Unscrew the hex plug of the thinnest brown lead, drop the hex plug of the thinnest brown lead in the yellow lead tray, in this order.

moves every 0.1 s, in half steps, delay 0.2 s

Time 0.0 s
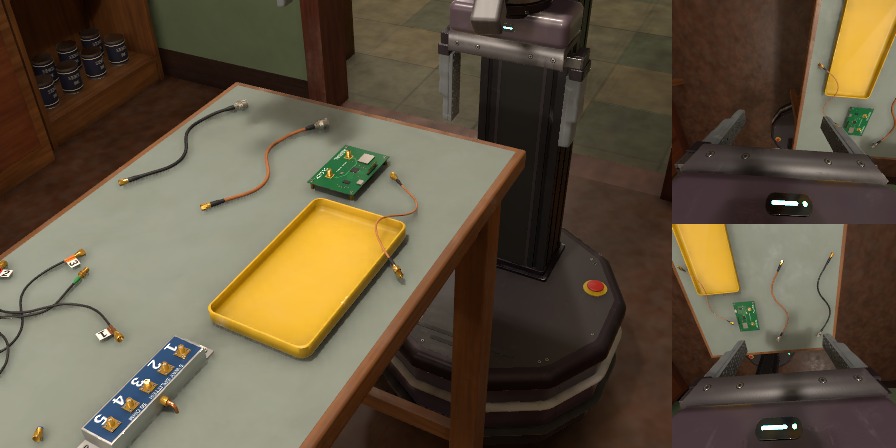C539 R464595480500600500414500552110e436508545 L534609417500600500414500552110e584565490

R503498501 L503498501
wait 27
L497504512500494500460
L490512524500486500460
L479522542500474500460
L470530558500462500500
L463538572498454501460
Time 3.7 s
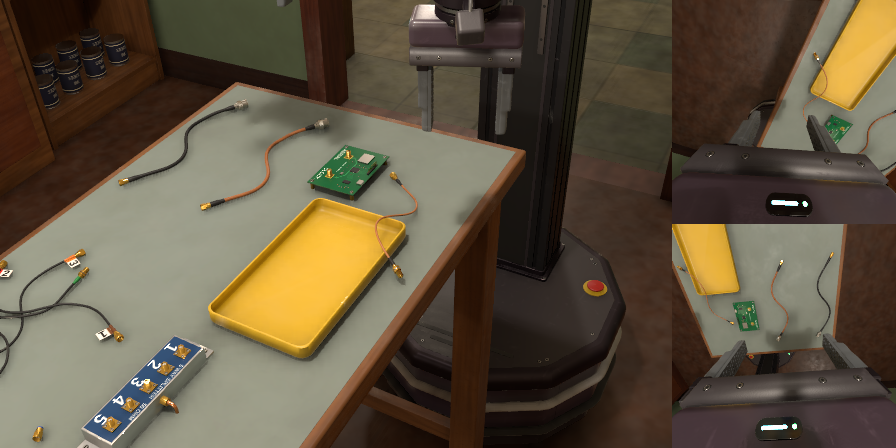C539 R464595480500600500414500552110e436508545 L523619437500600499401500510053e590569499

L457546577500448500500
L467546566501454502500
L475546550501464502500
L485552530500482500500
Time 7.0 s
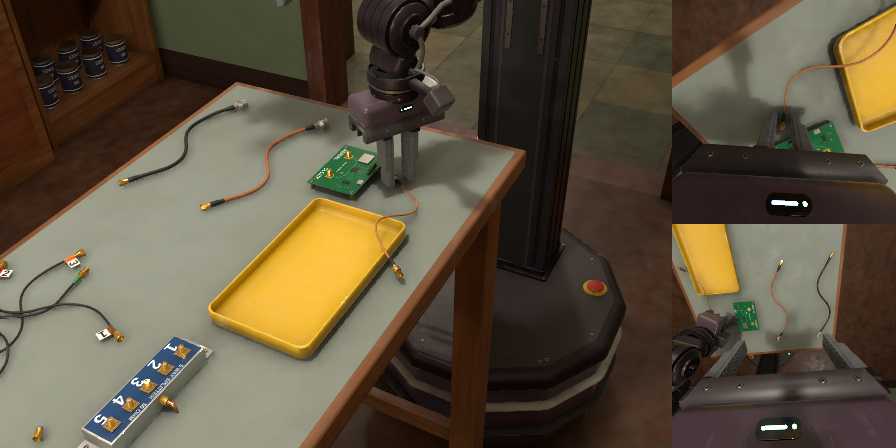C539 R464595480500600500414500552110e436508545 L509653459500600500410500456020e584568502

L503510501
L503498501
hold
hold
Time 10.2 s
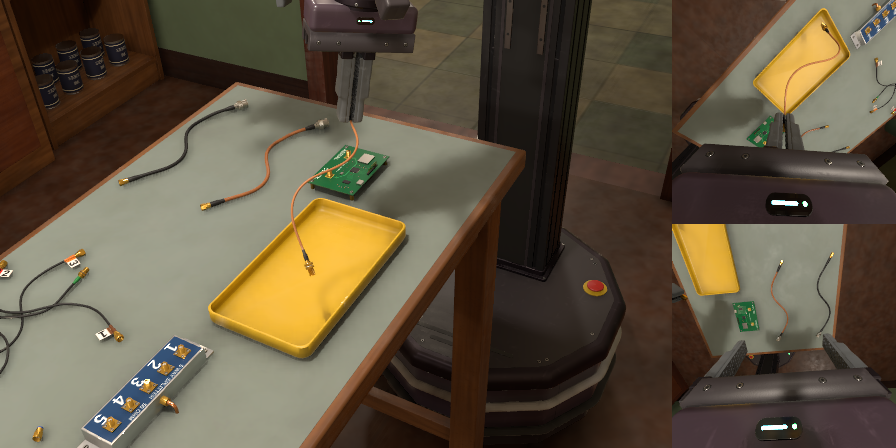C539 R464595480500600500414500552110e436508545 L492615434482597487403480486004e578564493

L496500491
hold
hold
hold
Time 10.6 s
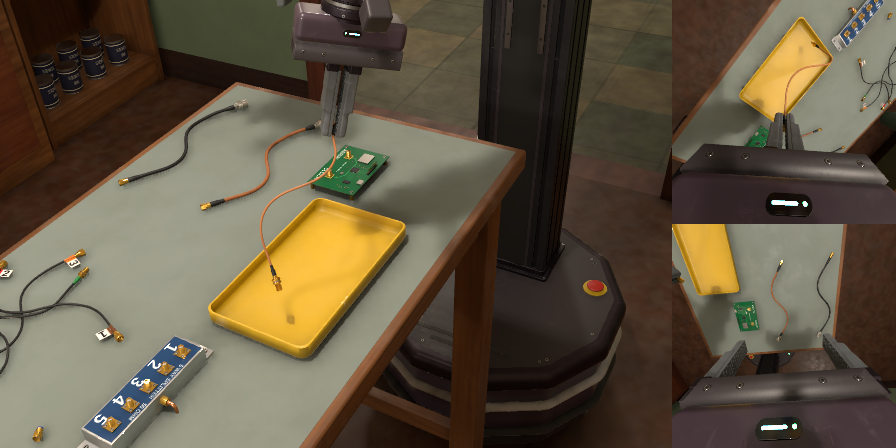C539 R464595480500600500414500552110e436508545 L490616432478597486403477491004e577563491

hold
hold
L505498502
hold
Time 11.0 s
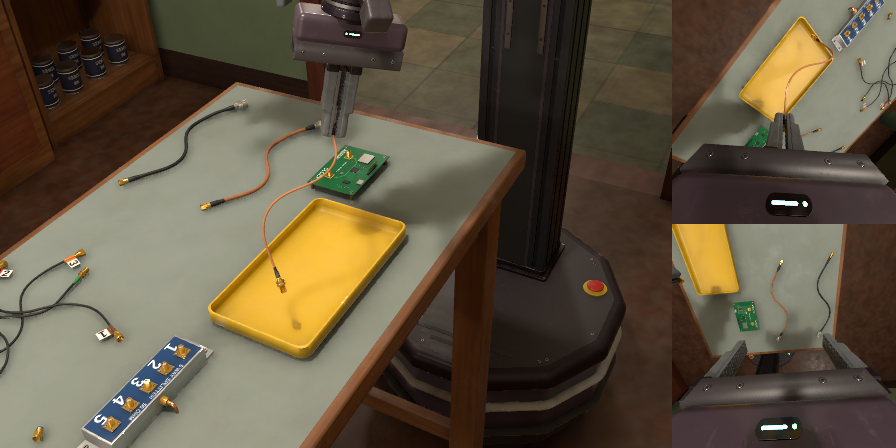C539 R464595480500600500414500552110e436508545 L490616432478597486403477491004e577563491

hold
hold
hold
hold
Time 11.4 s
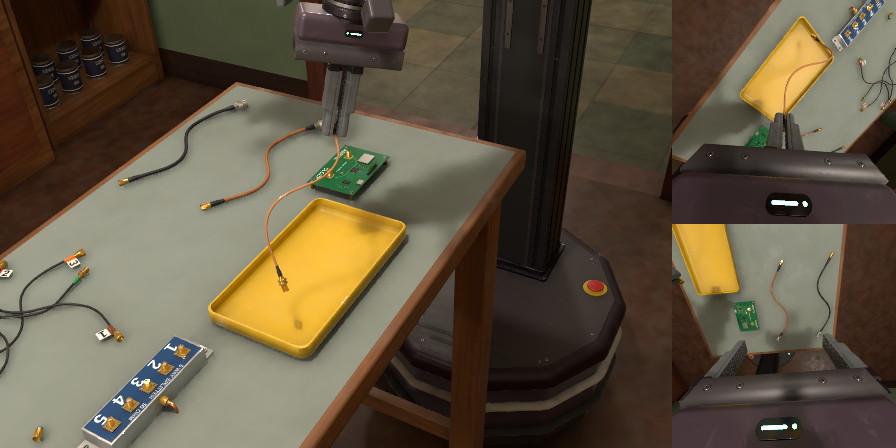C539 R464595480500600500414500552110e436508545 L490616432478597486403477491004e577563491

hold
hold
hold
hold
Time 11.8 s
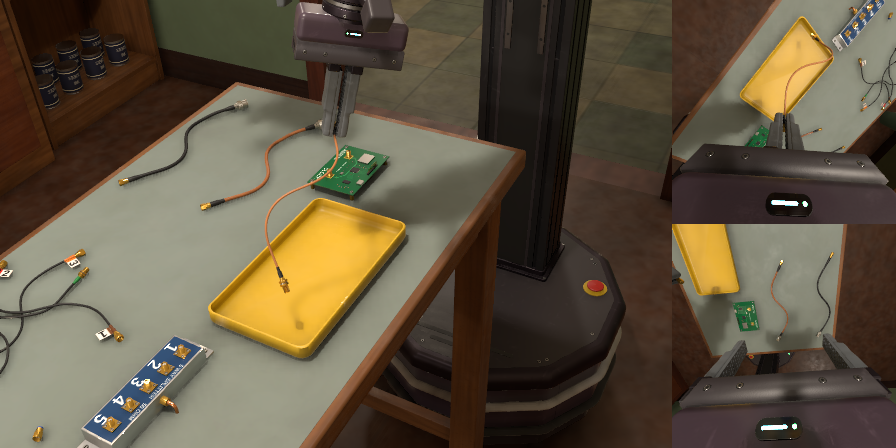C539 R464595480500600500414500552110e436508545 L490616432478597486403477491004e577563491

hold
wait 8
L504508500
L503522501
L503542501
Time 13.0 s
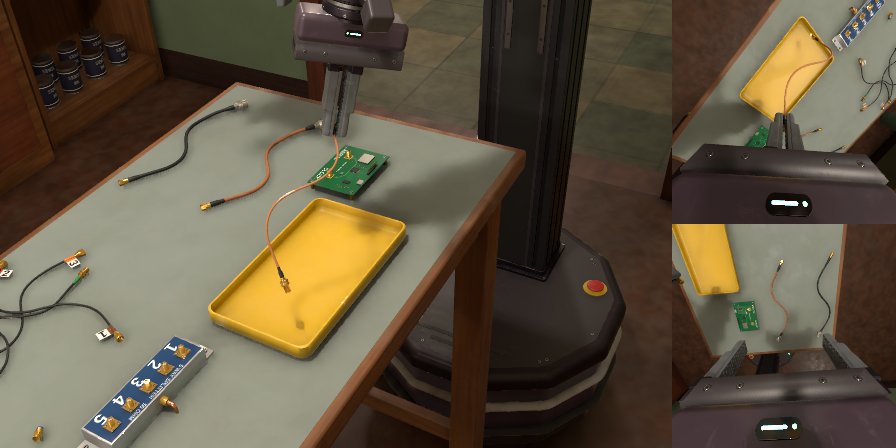C539 R464595480500600500414500552110e436508545 L490617432478597486403477491004e578563491

L501560502
L502572504
L502574504
L502572504
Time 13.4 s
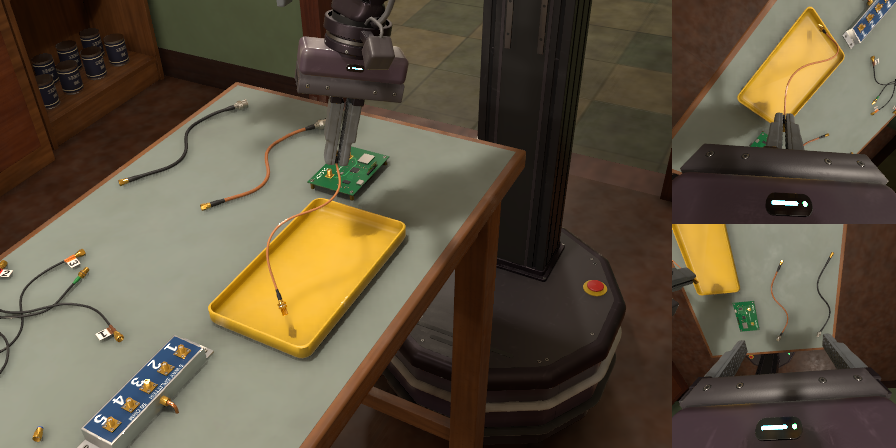C539 R464595480500600500414500552110e436508545 L490630432479597486403477491004e577563490

L502566504
L504556505
L504542505
L504532505
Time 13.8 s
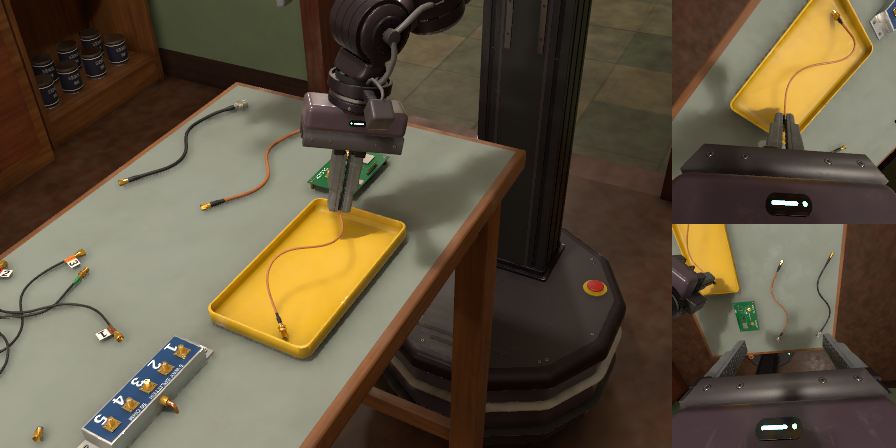C539 R464595480500600500414500552110e436508545 L490646433479597486403477491004e573561488

L505522502e485488480
L505510502e492490482
Le493494490
L503498501500500500500
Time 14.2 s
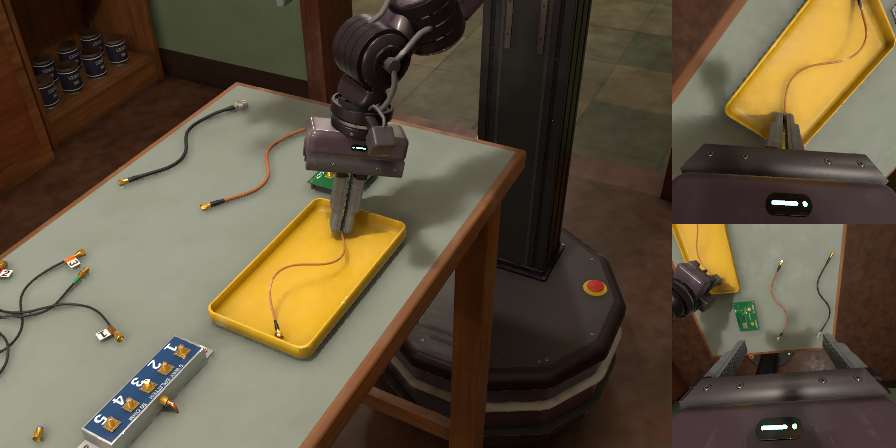C539 R464595480500600500414500552110e436508545 L490651433478597486403477491004e572559486

hold
L503496501
L504496500500500500518
hold
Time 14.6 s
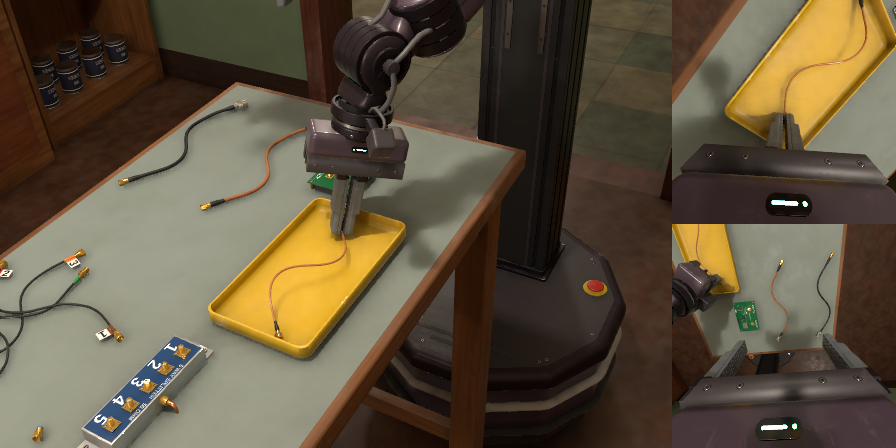C539 R464595480500600500414500552110e436508545 L490650433479597486403477491004e571559486

hold
L503498503
hold
hold
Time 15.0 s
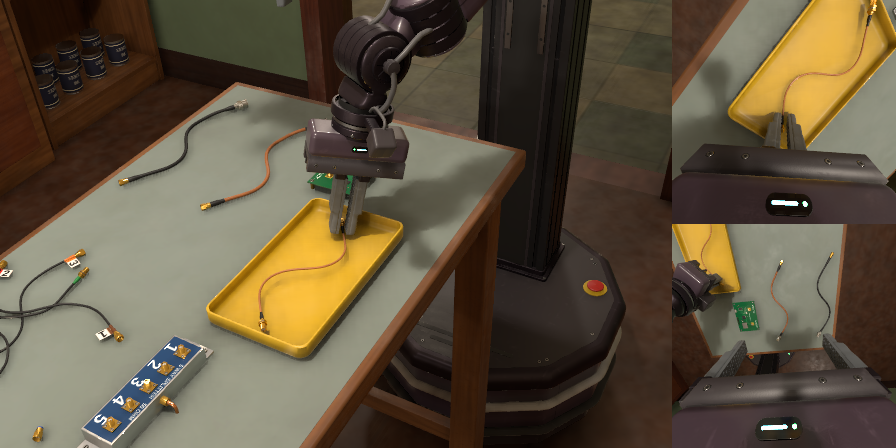C539 R464595480500600500414500552110e436508545 L490651433479597486403477491022e571559486

hold
L503490501
L503480501
L505462502
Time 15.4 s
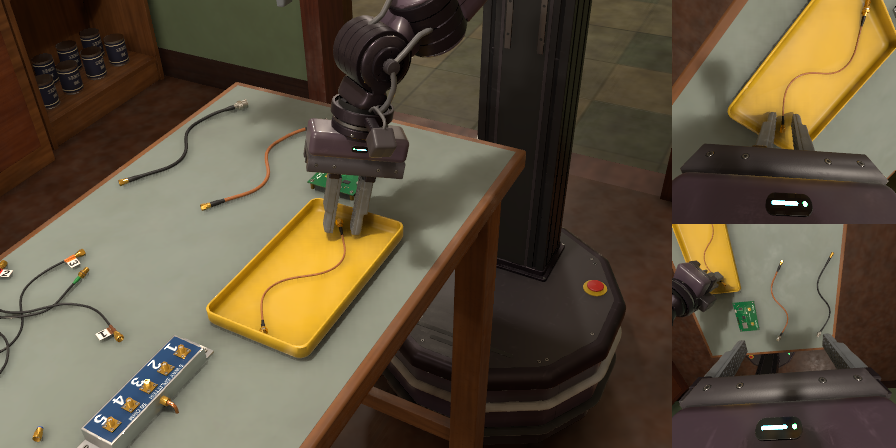C539 R464595480500600500414500552110e436508545 L490650433479597486403477491022e572559486

L508444503
L510430504
L511418506
L512418508
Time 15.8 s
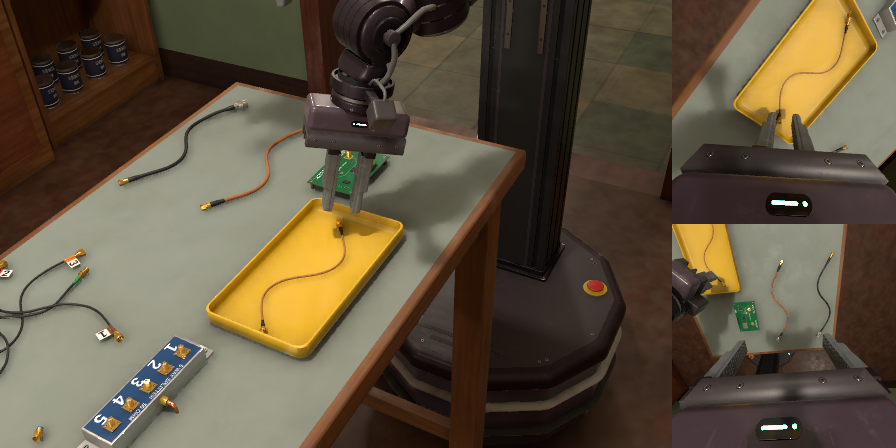C539 R464595480500600500414500552110e436508545 L491636434478597485403477491022e577563489

L512428508
L511446506
L508466503
L505482502
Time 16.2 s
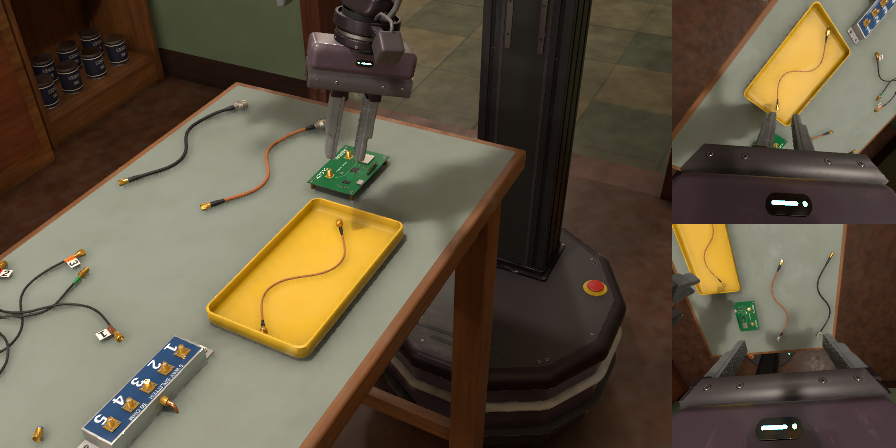C539 R464595480500600500414500552110e436508545 L493623435478597485403477491022e581565493

hold
hold
hold
hold
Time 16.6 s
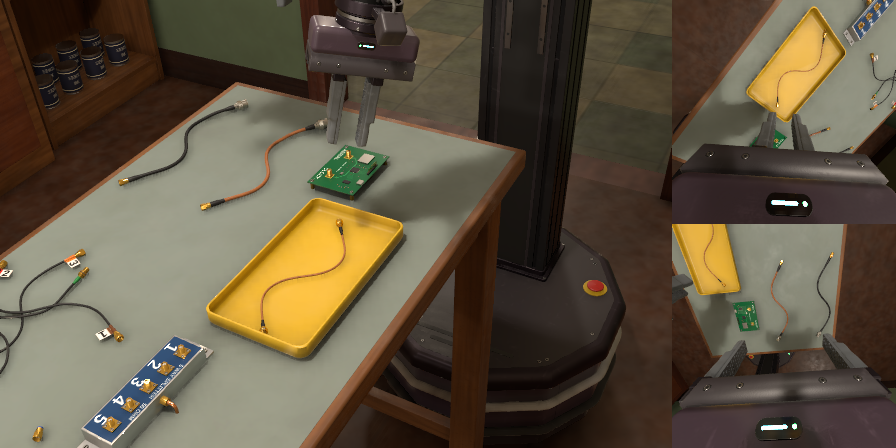C539 R464595480500600500414500552110e436508545 L493621435479597486403477491022e581565493

hold
hold
hold
hold
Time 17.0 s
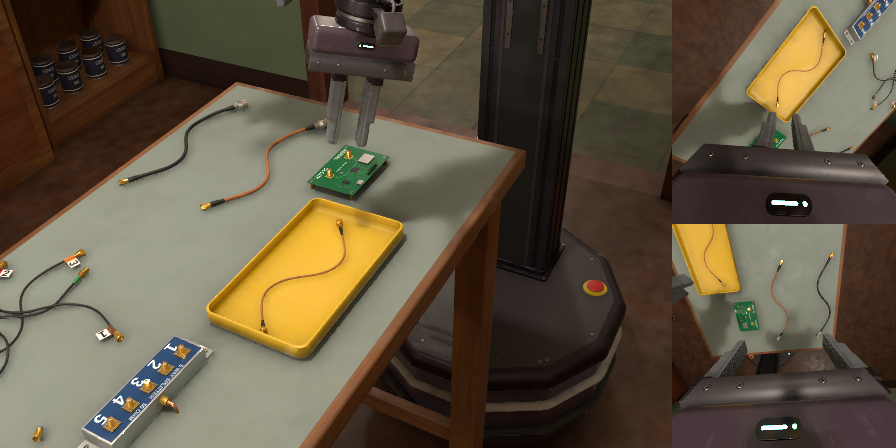C539 R464595480500600500414500552110e436508545 L493621435479597486403477491022e581565493

hold
hold
hold
hold
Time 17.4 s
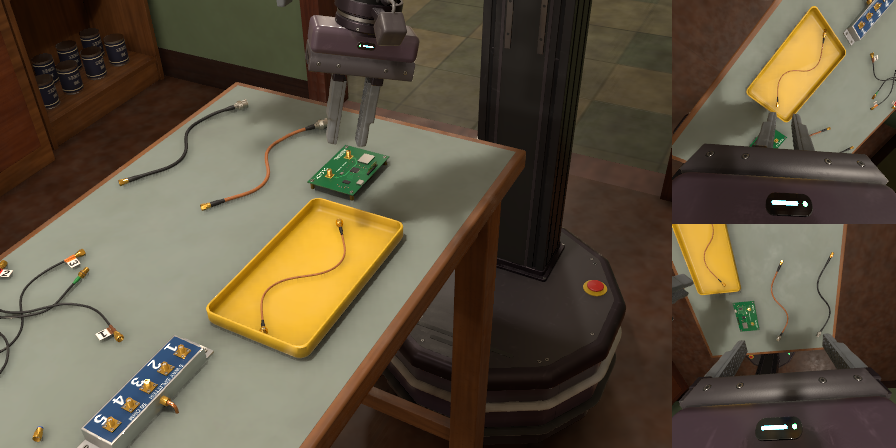C539 R464595480500600500414500552110e436508545 L493621435479597486403477491022e581565493

done
